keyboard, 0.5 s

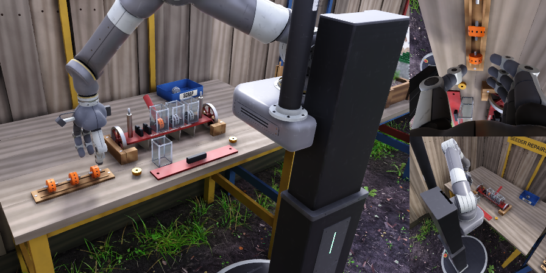R -327 626 1025, 0 100 0, -59 0 81, 47, tips 0 -36 176, 30 34 178, 0 34 178, -30 34 178. Base. Camera 719, 2 47 88, 100 -4 0

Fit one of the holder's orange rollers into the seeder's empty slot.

> a3 f12 s10
